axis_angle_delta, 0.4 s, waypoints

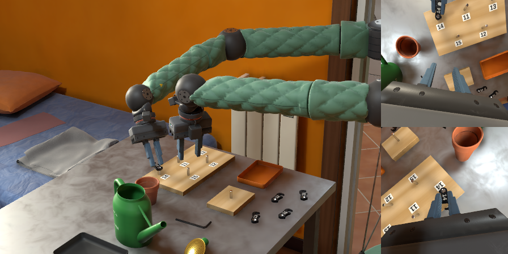R 982 -139 51, -3 57 -82, 100 5 0, 16. L 932 18 144, 0 -17 -99, -100 0 0, 41. Camera 1500 1529 961, -32 -85 -41, -93 37 -3

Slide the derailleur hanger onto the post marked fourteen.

right position: 0.1 0.1 -1.1; rotation: -0.62 0.14 0.77 0.1; gripper: 0.0
left position: 0.0 0.0 0.0
